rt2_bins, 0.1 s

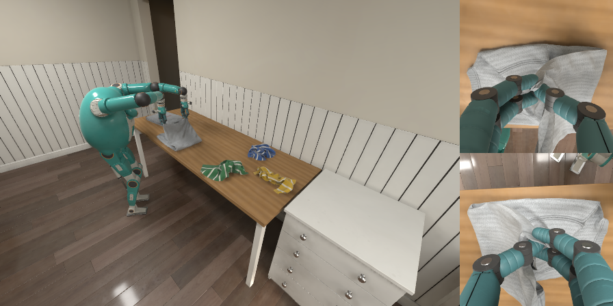R 403 -73 996, 2 -4 -100, -52 85 -4, 0, tips 0 0 141, 12 3 144, -12 2 144. L 591 48 999, 2 -4 -100, 53 -85 4, 0, tips 0 6 143, 12 -5 145, -12 -4 144. Base. Camera 552 -1692 1666, 23 82 -52, 97 -24 5

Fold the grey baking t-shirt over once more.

0 124 134 125 126 126 128 255 128 128 128 128 128 128 128 128 128 125 134 125 125 127 127 255 128 128 128 128 128 128 128 128 128 128 128 128
